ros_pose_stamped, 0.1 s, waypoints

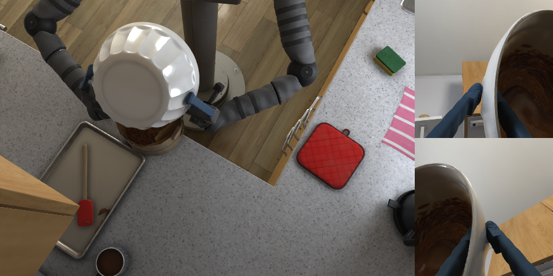R 490 -223 1233, -7 20 98, 2 -98 20, 5. L 538 29 1232, 9 -26 96, -34 -92 -22, 6. Camera 883 115 2120, -26 -2 -97, -10 100 0
right_pose: {position: {x: 0.4899, y: -0.2231, z: 1.2333}, orientation: {x: 0.035, y: -0.102, z: -0.994, w: 0.014}}
right_gripper: {position: 0.0049}
left_pose: {position: {x: 0.5377, y: 0.0288, z: 1.2323}, orientation: {x: 0.066, y: -0.124, z: 0.976, w: 0.164}}
left_gripper: {position: 0.0056}

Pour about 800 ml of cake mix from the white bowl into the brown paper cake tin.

right_pose: {position: {x: 0.4918, y: -0.2220, z: 1.2403}, orientation: {x: 0.036, y: -0.106, z: -0.993, w: 0.022}}
right_gripper: {position: 0.0000}
left_pose: {position: {x: 0.5379, y: 0.0249, z: 1.2403}, orientation: {x: 0.077, y: -0.121, z: 0.973, w: 0.178}}
left_gripper: {position: 0.0001}
